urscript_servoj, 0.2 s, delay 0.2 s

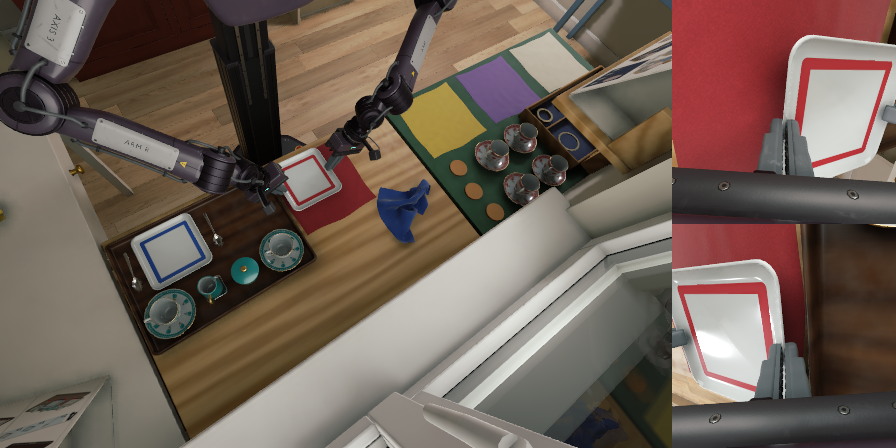R joints 29 55 -72 104 -45 -13 116, 333 -121 48, 0 47 -88, -1 -88 -47, 2. L joints 28 43 -69 101 -49 -22 119, 334 44 48, -1 -47 -88, -1 -88 47, 2. Torso joints 856. Base. Camera 713 -294 886, -24 28 -93, 54 84 12
servoj([0.5092, 0.9609, -1.2564, 1.8121, -0.7795, -0.2299, 2.0320]) # right
rq_move(250) # right
servoj([0.4880, 0.7447, -1.2126, 1.7601, -0.8514, -0.3860, 2.0751]) # left
rq_move(249) # left
set_torso([0.856])
set_base([0.000, 0.000, 0.0000])

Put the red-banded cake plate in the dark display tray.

servoj([0.5009, 1.0178, -1.2451, 1.8102, -0.7771, -0.1804, 1.9989]) # right
rq_move(254) # right
servoj([0.5040, 0.6723, -1.2301, 1.7359, -0.8608, -0.4313, 2.1045]) # left
rq_move(255) # left
set_base([0.000, 0.000, -0.0001])
